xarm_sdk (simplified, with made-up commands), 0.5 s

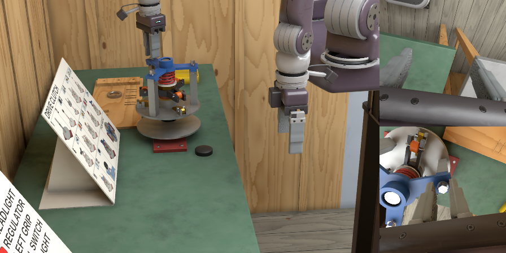R 506 -327 246, -1 0 -100, 47 -88 -1, 23. L 230 329 250, 0 0 -100, 0 100 0, 94. Base. Camera 537 1544 856, -7 -90 -42, -100 9 -3
right.set_servo_cartesian([506.0, -326.5, 246.3, -179.6, 0.2, 27.8])
right.set_gripper_position(207)
left.set_servo_cartesian([230.0, 329.4, 250.1, 180.0, -0.1, 180.0])
left.set_gripper_position(850)
base.move(0.0, 0.0, 0.0)

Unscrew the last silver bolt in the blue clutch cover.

right.set_servo_cartesian([506.4, -327.1, 246.0, -179.5, 0.3, 33.8])
right.set_gripper_position(0)
left.set_servo_cartesian([230.1, 329.3, 250.1, 179.9, -0.1, 180.0])
